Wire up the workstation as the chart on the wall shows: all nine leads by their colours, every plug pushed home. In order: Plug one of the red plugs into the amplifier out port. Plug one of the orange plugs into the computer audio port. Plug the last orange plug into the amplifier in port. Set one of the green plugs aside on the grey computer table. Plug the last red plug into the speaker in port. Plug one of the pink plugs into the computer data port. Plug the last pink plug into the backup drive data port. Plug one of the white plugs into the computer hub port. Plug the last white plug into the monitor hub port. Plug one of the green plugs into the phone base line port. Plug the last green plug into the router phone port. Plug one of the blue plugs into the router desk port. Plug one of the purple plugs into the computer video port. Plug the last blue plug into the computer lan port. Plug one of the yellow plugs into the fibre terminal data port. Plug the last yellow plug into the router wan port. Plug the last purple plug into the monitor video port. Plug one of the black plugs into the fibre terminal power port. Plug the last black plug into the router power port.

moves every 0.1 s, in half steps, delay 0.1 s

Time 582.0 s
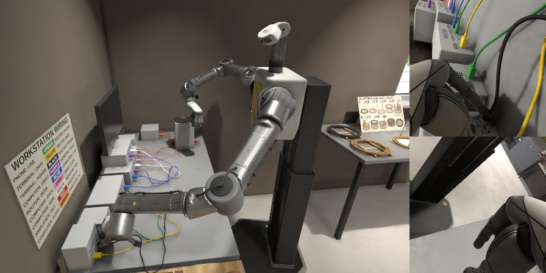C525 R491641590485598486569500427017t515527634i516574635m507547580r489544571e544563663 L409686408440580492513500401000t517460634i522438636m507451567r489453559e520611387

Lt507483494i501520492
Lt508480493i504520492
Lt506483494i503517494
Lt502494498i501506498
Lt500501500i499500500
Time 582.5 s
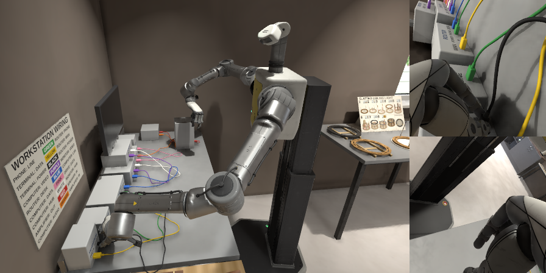C525 R491641590485598486569500427017t515527634i516574635m507547580r489544571e544563663 L409686408441580492513500401000t517460634i518438636m507451567r489453559e520611387

Li499500500
Lt500501500i500500499
Lt500501500i500500499
Lt500503500i500498499
Lt499506500i499494500m500502503r500502503
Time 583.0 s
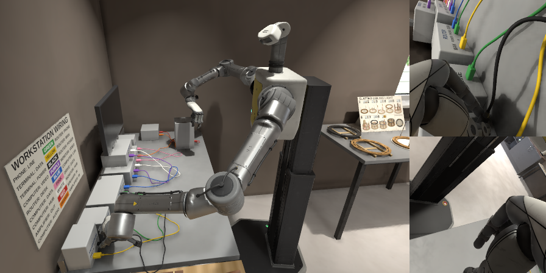C525 R491641590485598486569500427017t515527634i516574635m507547580r489544571e544563663 L409686408441580492513500401004t516463634i517435636m507451567r489453559e521611387

Lt499507500i499491499m500501504r500502505
Li499494500m499501509r500501507
Li500498500m499500506r500501506
Lr500501506
Lm500500502r500501504
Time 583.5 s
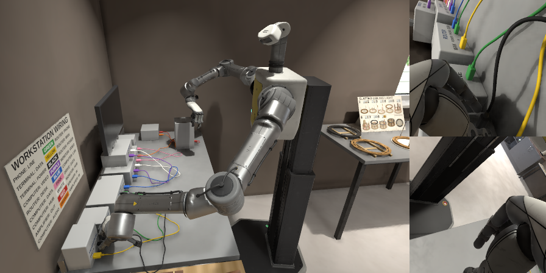C525 R491641590485598486569500427017t515527634i516574635m507547580r489544571e544563663 L409686408441580492513500401014t515470634i516427635m507453575r489455567e521611387

Lm500500502r500501503
L504494500m500500502
L508482502m500500502
L516468504500502500500m500500502
L530452512500512500500m500500502
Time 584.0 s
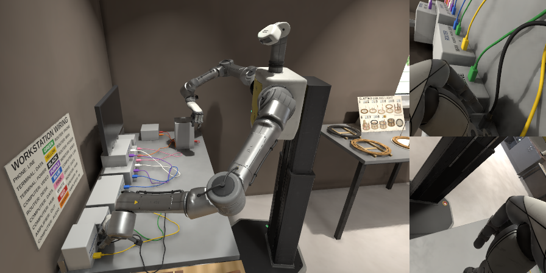C525 R491641590485598486569500427017t515527634i516574635m507547580r489544571e544563663 L410684408441580492513499401013t515470634i517427635m507454577r489457571e521610386

L544444526500524500500m500500502e518468468
L554460542502538498500m500499502e510476480
L560482554502550496500
L560494558500556496500
L556496554500556498500
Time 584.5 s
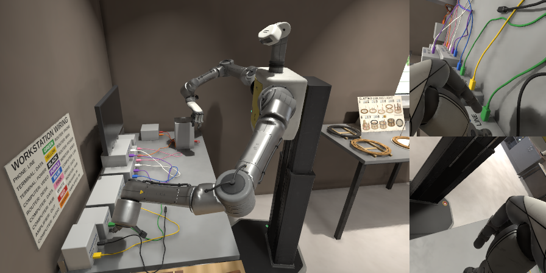C525 R491641590485598486569500427017t515527634i516574635m507547580r489544571e544563663 L423675419442581510482499402014t515470634i517428635m507453580r489457571e526604379

L552496552500556498500
L550498550500556496500
L548498550500554496500
L548498550500554496500
L548498550498556496500e460498528
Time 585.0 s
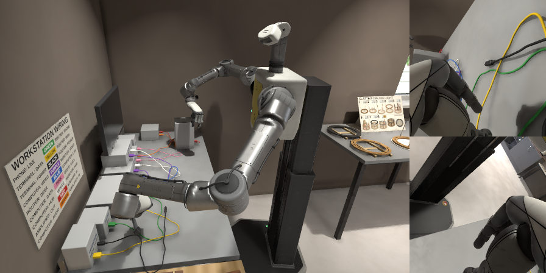C525 R491641590485598486569500427017t515527634i516574635m507547580r489544571e544563663 L438675435457582538432499427014t515470634i517428635m507453580r489457571e522606383

L548498552498556496500
L550498556498556496500
L552500558498554498500
L554502556498550498500
L552502556498546498500
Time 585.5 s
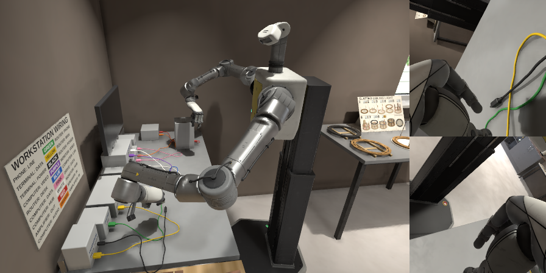C525 R491641590485598486569500427017t515527634i516574635m507547580r489544571e544563663 L451675448479583551407499464014t515470634i517428635m507453580r489457571e515606388

L542510546498536498500
L532516536500526498500
L520510520500514500500
hold
hold
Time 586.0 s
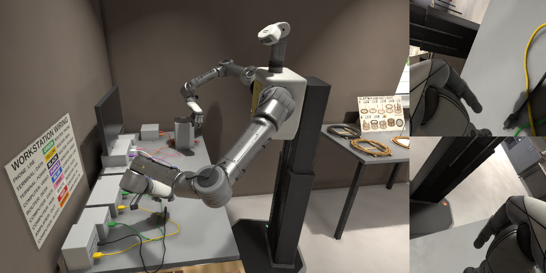C525 R491641590485598486569500427017t515527634i516574635m507547580r489544571e544563663 L460678458493584554401499488014t515470634i517428635m507453580r489457571e512609393

hold
L504518518500502496500
L506538534502504494500e478522540
L508548536502504496500e482524540
L508546526
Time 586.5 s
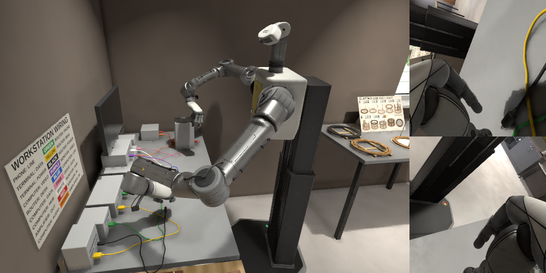C525 R491641590485598486569500427017t515527634i516574635m507547580r489544571e544563663 L461683462496584555401503490014t515470634i517428635m507453580r489457571e510612397

L506538512498500500500
L504528502
L500516496
L498508492
L496502482
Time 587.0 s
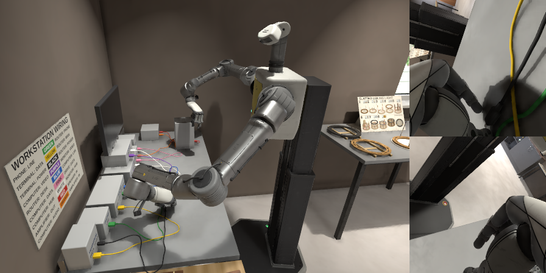C525 R491641590485598486569500427017t515527634i516574635m507547580r489544571e544563663 L461691465497584555401503490013t515469634i517428635m507453580r489457571e509616402

L496502474
L496502468t500502501
L498502468
L500502480
L502504492
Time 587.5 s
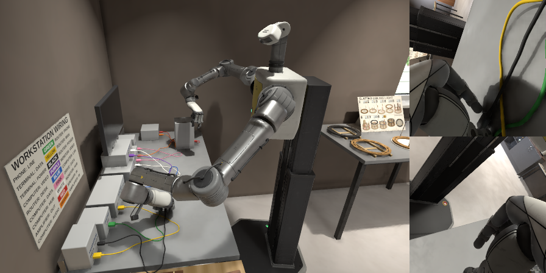C525 R491641590485598486569500427017t515527634i516574635m507547580r489544571e544563663 L460691458497584555401502490014t515470635i517428635m507453580r489457571e509615401

Lt500501500
hold
Lt501498500i500502500
L504502496500500502500t501495500i500505500
L504500496500500504500
Lt501494500i500505500
Lt501494500i501506500
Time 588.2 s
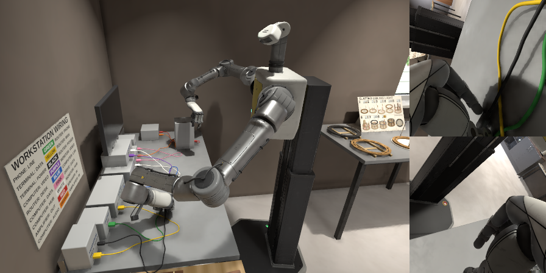C525 R491641590485598486569500427017t515527634i516574635m507547580r489544571e543563663 L460691458495584555400500490009t516467635i516431636m507453580r489457571e510615399

Lt501494500i501506500
Lt501493500i501506500
Lt501493499i501507499
Lt501492499i501508499
Lt501492498i501507498
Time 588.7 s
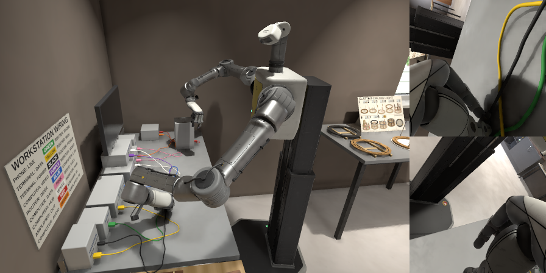C525 R491641590485598486569500427017t515527634i516574635m507547580r489544571e543563663 L460691458495584555400500490002t516463635i517437636m507453580r489457571e510615399

Lt502482494i503516494m500500497r500500498
L502500500t503472488i505525488r500500497
L502488500t504469487i505527487m500500496r500500497
L500470500500498500500t503471487m500500497r500500497
L492446502500486500500t502479492i504521492m500500497r500500497
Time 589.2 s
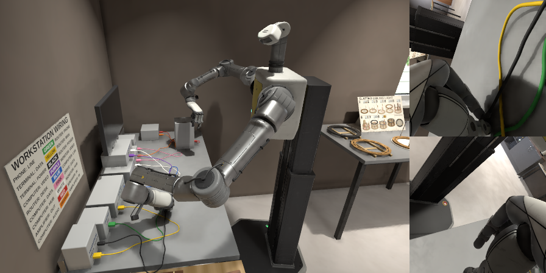C525 R491641590485598486569500427017t515527634i516574635m507547580r489544571e544563663 L460691458495584555400501490000t517460635i517439636m507453577r489457569e510615399

L484434504500474500500t501486495i502513495m500500497r500500497
L476434508500460500500t502484495i502517494m500500497r500500497e512472466
L470442510500450500500t502481493i501520492m500500497r500499497
L468452512502446500500t502478492i503522491m500500497r500499497
L464460512502446500500t503475490i505524489m500500497
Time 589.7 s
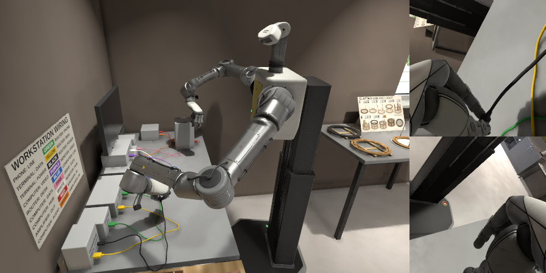C525 R491641590485598486569500427017t515527634i516574635m507547580r489544571e544563663 L454675460480584550407500462000t517461635i517438636m507452572r489456564e514608391

L462470514502446502500t503473489i505527488m500500497r500499498
L460476516502446502500t503472488i505528487m500499497
L458484516502446502500t503471488i505527487r500499499
L456488516500444502500t503472488r500498499e506500496
L454492518500444502500t503472488
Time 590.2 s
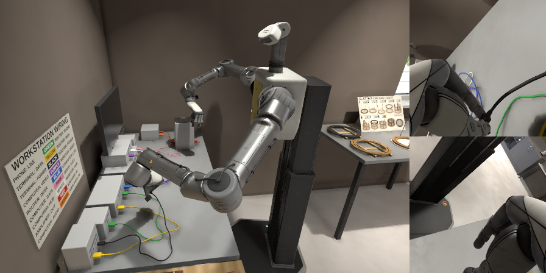C525 R491641590485598486569500427017t515527634i516574635m507547580r489544571e544563663 L440668463456584531442500419000t517460635i518439636m507451568r489454561e519607386

L454496518502446502500t503472488
L452498520502446502500t503472488
L450500520500446502500t503472488
L448500522500450504500t504472488
L450502522500456504500t504472488
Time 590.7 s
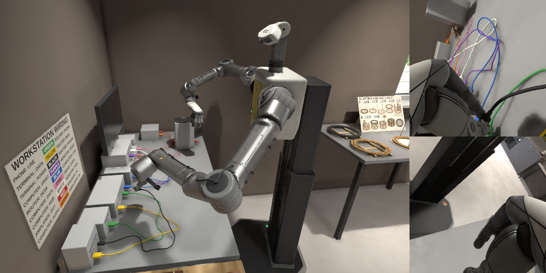C525 R491641590485598486569500427017t515527634i516574635m507547580r489544571e543563663 L428667467448585508484500401000t517460635i518439636m507451567r489453560e518611388

L458508516500464504500t504472488
L470514512500472504500t504472488
L486512506500484502500t504472488
L496504500t504472488
Lt503475490i503524489
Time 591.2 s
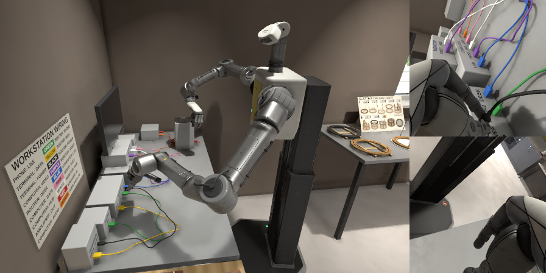C525 R491641591485598486569500427017t515527634i516574635m507547580r489544571e544563663 L417669470447585493514500401000t517460635i518439636m507451567r489453560e517621398

Lt503483494i502517493
L502504500t502487496i501513495
L498524500498498502500
L492544500i501514495
L492554498t503485495i502515495
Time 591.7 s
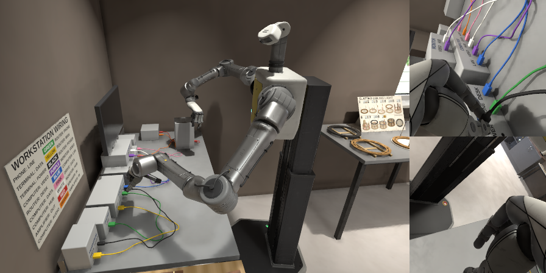C525 R491641590485598486569500427017t515527634i516574635m507547580r489544571e544563663 L417671470446584492514500401000t517461635i518438636m507451567r489453560e517622399

L492552498
L496544498t503482494i503518493
L496530498t504479492i503521491
L498518500t503481493i502519492
L498510500t503486495i502514495
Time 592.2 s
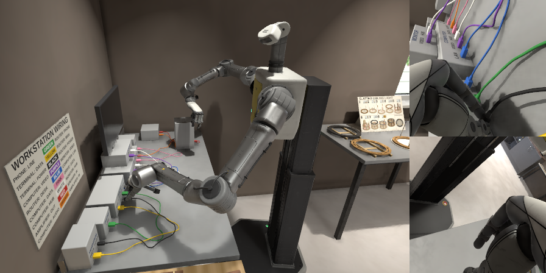C525 R491641590485598486569500427017t515527634i516574635m507547580r489544571e544563663 L414685470446584492514500401000t517461635i517439636m507451567r489453560e516626404

L498504498i502513495
hold
hold
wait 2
L500496498
L496496498
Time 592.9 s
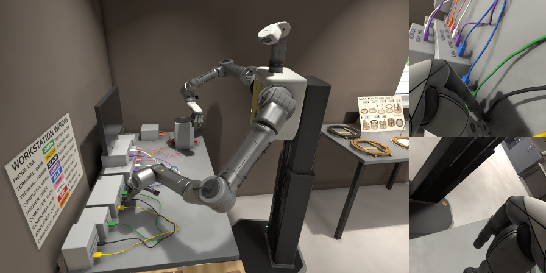C525 R491641590485598486569500427017t515527634i516574635m507547580r489544571e544563663 L414686470446584492514500401000t517461635i517438636m507451567r489453560e516626405

L492496498
L492498498
L494498498
L496498498
Lt503483495i503517494
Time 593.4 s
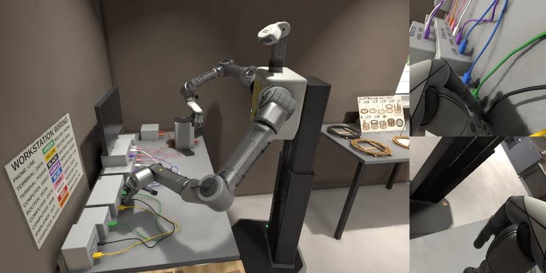C525 R491641591485598486569500427017t515527634i516574635m507547580r489544571e544563663 L412686470446584492514500401000t517461634i517438636m507451567r489453560e514625406

Lt503481494i503519493
Lt503478492i504522491
Lt504476490i505524489
Lt504470486i506530485
L498498498t505467484i507533483
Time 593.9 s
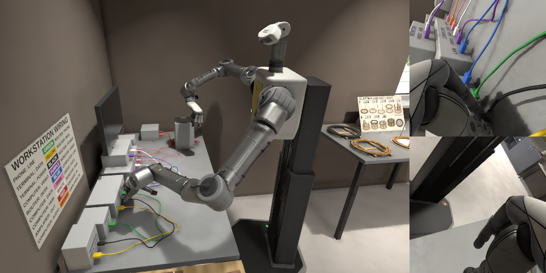C525 R491641590485598486569500427017t515527634i516574635m507547580r489544571e543563663 L412686470446584492514500401000t517460635i517438636m507451567r489453560e514625406

Lt505466484i507533483
L494498496t505466484
L492498496t505466484
L488498496t505466484
L486498496t505466484
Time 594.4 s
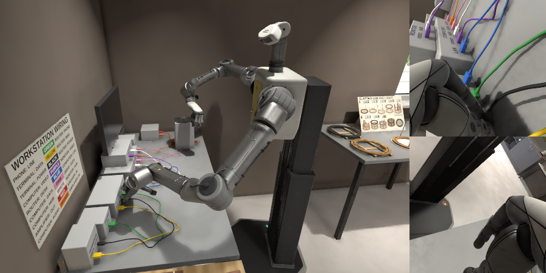C525 R491641591485598486569500427017t515527634i516574635m507547580r489544571e543563663 L411686470446584492514500401000t517460634i517439636m507451567r489453560e514625406

L484498496t505466484
L482500494t505466484
Lt505466484
L492498496t505466484
L496496498t504466484
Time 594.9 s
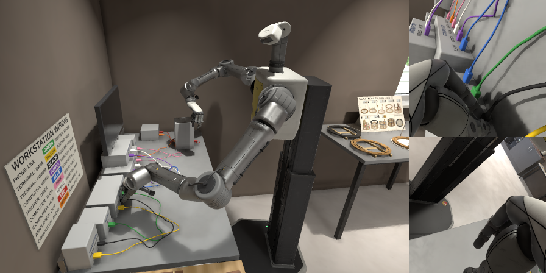C525 R491641591485598486569500427017t515527634i516574635m507547580r489544571e543563663 L409686469447584492514500401000t517460634i517439636m507451567r489453560e512624407

L502496498t504466484
L504496498t504466484
L506496498t504466484
Lt504466484
Lt504469486i506531485
